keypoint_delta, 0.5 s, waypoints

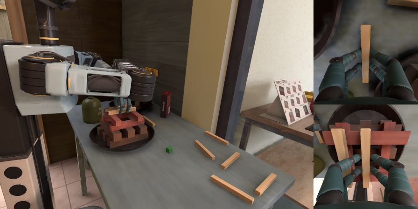R -161 319 829, 0 100 -1, 56 0 -83, 22, tips 19 -19 130, 19 19 131, -19 19 131, -19 -19 131. L -188 457 1051, 0 100 0, 61 0 -79, 15, tips 19 15 132, 19 -16 132, -19 -16 131, -19 15 131. Base. Camera 1321, 2 32 95, 100 -5 0

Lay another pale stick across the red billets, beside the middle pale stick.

R514457493495499504503499494t500497500i500503500m500502500r500497500 L500472498491501513509501489t500476486i500536478m500535479r500466479 B500500500
